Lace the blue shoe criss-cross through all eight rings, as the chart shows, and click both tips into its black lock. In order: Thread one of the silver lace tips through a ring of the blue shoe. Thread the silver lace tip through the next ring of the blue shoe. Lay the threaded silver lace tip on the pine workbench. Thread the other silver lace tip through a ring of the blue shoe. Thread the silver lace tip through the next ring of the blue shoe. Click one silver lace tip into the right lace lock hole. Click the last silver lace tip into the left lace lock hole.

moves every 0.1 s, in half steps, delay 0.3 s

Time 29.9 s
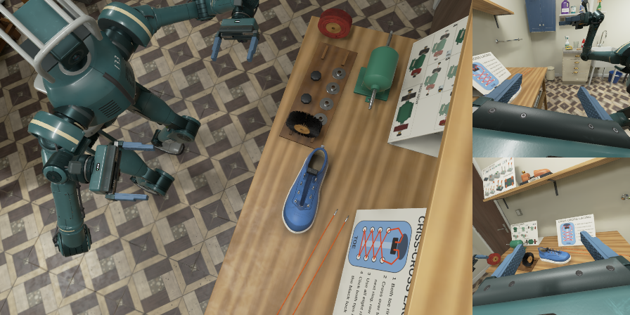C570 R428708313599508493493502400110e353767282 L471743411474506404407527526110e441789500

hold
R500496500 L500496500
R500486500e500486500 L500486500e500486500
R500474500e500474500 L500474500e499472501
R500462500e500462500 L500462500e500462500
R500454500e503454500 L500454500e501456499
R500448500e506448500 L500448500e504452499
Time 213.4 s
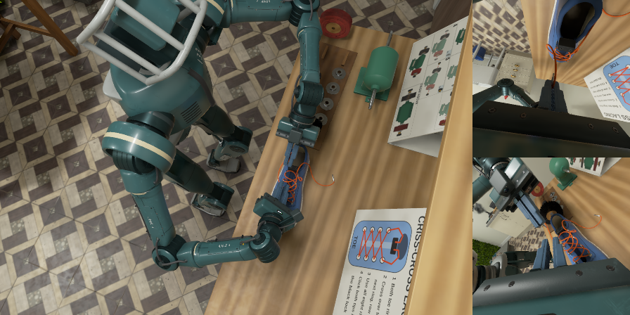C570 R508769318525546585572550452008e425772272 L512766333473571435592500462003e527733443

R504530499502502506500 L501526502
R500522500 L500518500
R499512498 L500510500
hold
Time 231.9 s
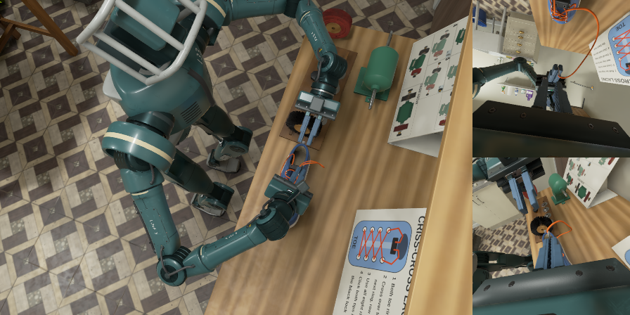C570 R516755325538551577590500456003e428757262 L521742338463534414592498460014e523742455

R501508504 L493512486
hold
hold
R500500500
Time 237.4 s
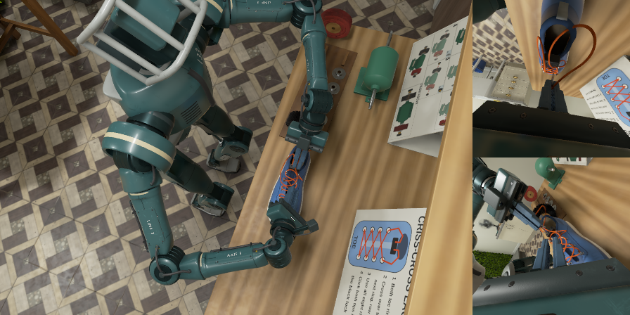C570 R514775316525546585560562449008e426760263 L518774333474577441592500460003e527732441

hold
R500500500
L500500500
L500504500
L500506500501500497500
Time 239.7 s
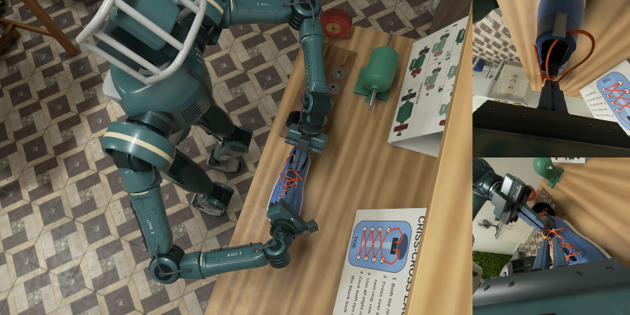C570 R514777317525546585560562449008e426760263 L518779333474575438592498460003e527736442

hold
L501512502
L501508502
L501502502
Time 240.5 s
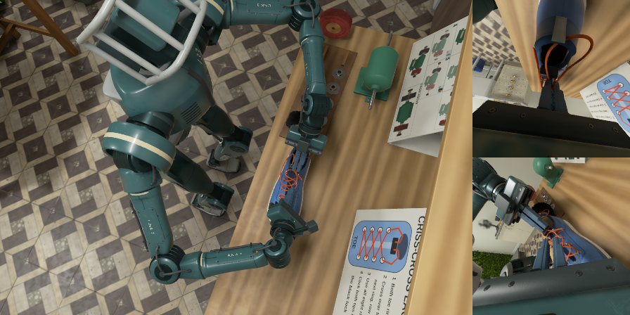C570 R514777316525546585560562450008e426761263 L518780333474575439592499460003e527736442

hold
hold
L503496501
L503494501
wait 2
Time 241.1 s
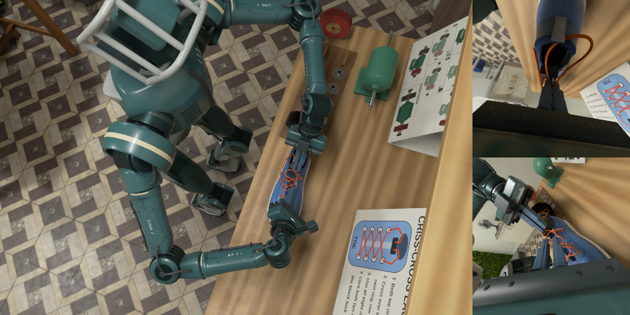C570 R514777316525546585560562450008e426760263 L518780333474575439592499460003e527735441

hold
L500502500
L500504500500500500510
L498504501500500500506
hold
L498502501
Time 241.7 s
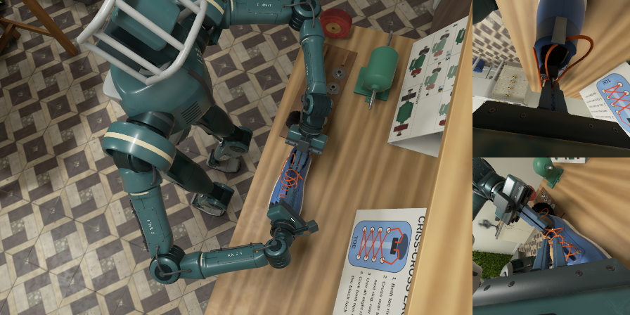C570 R514777316525546585560562450008e426760263 L518780334474575439592499460005e527735442

L501500502
L501496504
L503490508
L506480511
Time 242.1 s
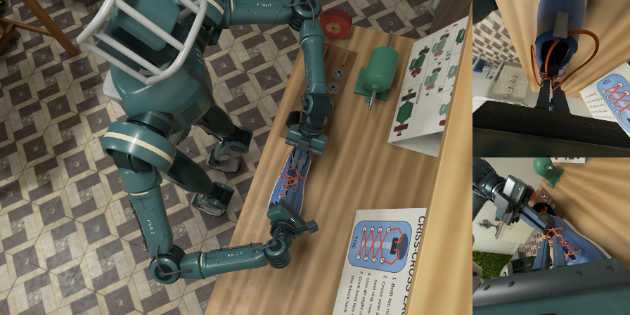C570 R514777316525546585560562450008e426761263 L518780334474575439592499460008e527735442

L508472516500500500506
L510462522
R499496498 L511452526
R490482489492502496500 L508444529
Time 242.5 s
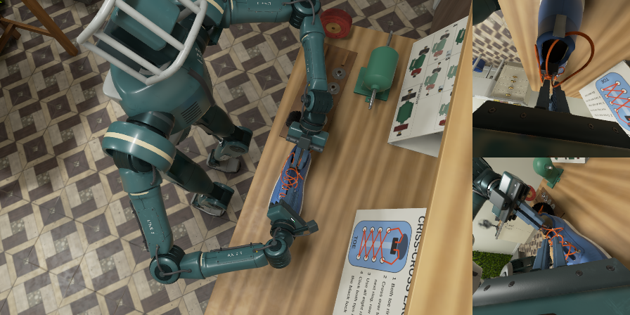C570 R514777316525546585560562450008e426761263 L519776336474575439592499460012e527733444

R479466478485504493500 L506440534
R475458471482506491500 L495444540
R474456469484506491500 L486450545
R475456471484506491500e464468481 L481454549
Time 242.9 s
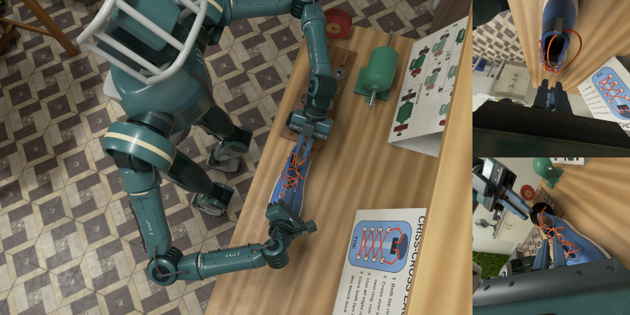C570 R512773314527550582561557445008e423757261 L521764343475575439592499460014e527728450

R475456471482506491500 L475456551
R475456471482506491500 L475456551
R475454471482506491500 L475454551
R475454471482506491500 L475456551
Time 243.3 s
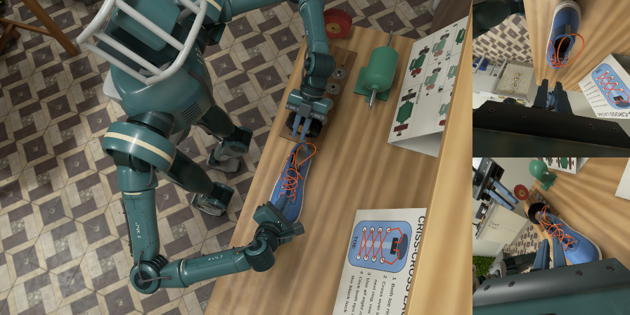C570 R506763307535558574562545435008e415749256 L517754353475575439592498460014e525723461

R477456470485506493500 L475458551
R481466475487504494500 L480466541
R486476484490502495500 L486476528
R493486492495502498500 L493488515
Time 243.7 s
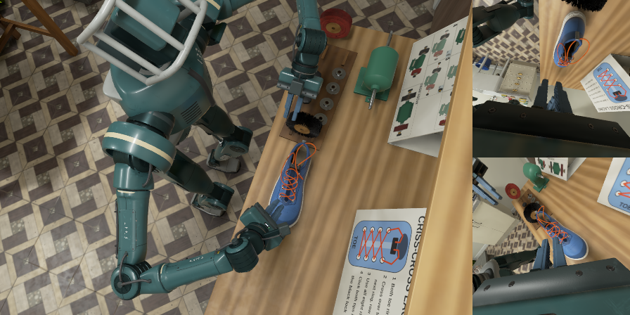C570 R501753300542565564561532427008e407739253 L511744365475575439592498460014e520719471

hold
hold
hold
hold
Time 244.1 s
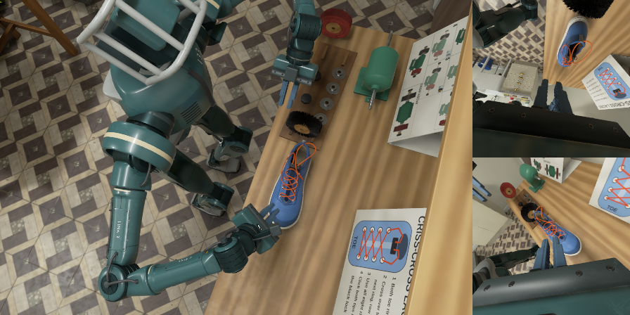C570 R499750298545566560560527425008e404735252 L509741369474575439592499460014e518718475

hold
L500502500
hold
hold
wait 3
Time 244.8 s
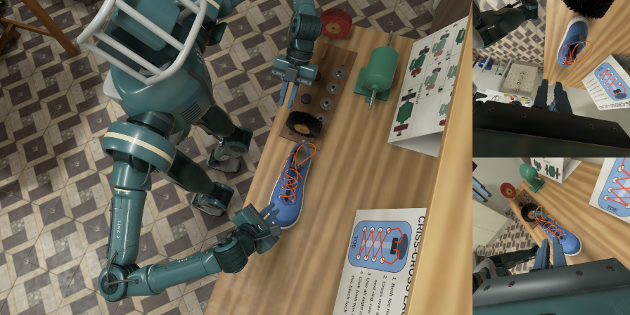C570 R499750298545566560560527425008e404735252 L509741369474575439591499460014e518718474

hold
hold
hold
hold
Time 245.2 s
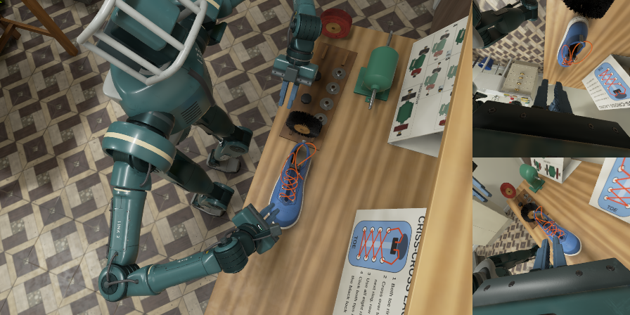C570 R499750298545566560560527425008e404735252 L509741369474575439591499460014e518718474

hold
hold
hold
hold
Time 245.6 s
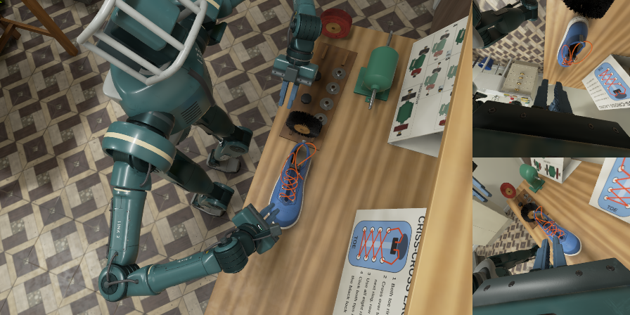C570 R499750298545566560560527425008e404735252 L509741369474575439591499460014e518718474

done
